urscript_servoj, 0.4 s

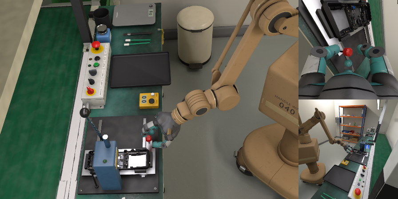R joints 26 59 158 -6 37 67, 662 -323 832, 69 -40 -60, -18 -90 40, 45, tips 0 -33 119, 29 17 119, -29 17 120. Torso joints 92. Camera 1116 265 1973, -39 -49 -78, -72 69 -8
servoj([0.4531, 1.0271, 2.7625, -0.1034, 0.6481, 1.1761])
rq_move(168)
set_thumb([0.000, -0.033, 0.119])
set_index([0.029, 0.017, 0.119])
set_middle([-0.029, 0.017, 0.120])
set_torso([0.092])

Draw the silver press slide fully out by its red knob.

servoj([0.4537, 1.0593, 2.7488, -0.1018, 0.6481, 1.1743])
rq_move(167)
set_thumb([0.000, -0.033, 0.120])
set_index([0.029, 0.016, 0.119])
set_middle([-0.029, 0.016, 0.119])
